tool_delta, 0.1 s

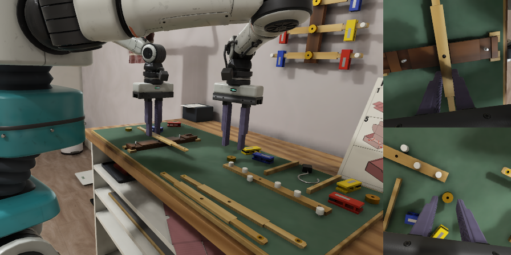R 127 213 720, 0 100 0, -79 0 62, 38. L -122 231 878, 0 100 0, -80 0 -60, 20. Base. Camera 279, 1 23 97, 100 -4 0

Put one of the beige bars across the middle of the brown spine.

R500500500 L499500502500500500480 B500500500
